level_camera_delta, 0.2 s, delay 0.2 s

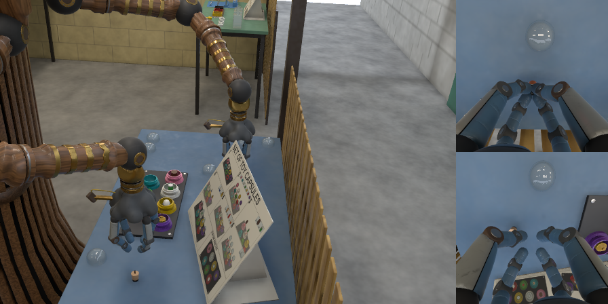R -214 860 1015, 0 100 0, 73 0 69, 31, tips 0 -25 179, 25 0 179, 0 25 178, -25 0 179. L 70 887 1526, 0 100 0, -69 0 72, 6, tips 0 12 179, 14 0 179, 1 -13 180, -15 0 179. Base. Camera 950, 2 49 87, 100 -5 0

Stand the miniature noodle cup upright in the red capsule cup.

R504502450499500500501t500500500i500500500m500500500r500500500 L444452449500500500494t500495498i492500496m499508496r507500496 B500500500
